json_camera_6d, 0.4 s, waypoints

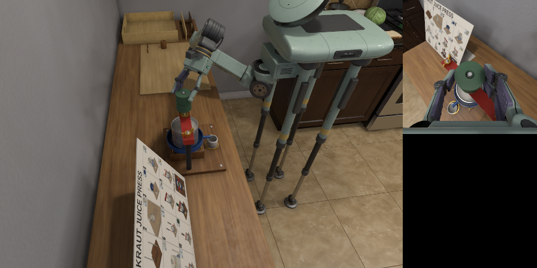R -64 -149 976, -43 90 9, -81 -43 40, 57. Base. Camera 907, 1 -70 -71
{"arm": {"position": [-0.064, -0.149, 0.976], "rotation": [-0.400, -0.099, -0.911, -0.810, -0.427, 0.402], "gripper": 0.057}, "base": [0.000, 0.000, 0.000]}

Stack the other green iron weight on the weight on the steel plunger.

{"arm": {"position": [-0.062, -0.149, 0.977], "rotation": [-0.400, -0.100, -0.911, -0.810, -0.427, 0.402], "gripper": 0.045}, "base": [0.000, 0.000, 0.000]}
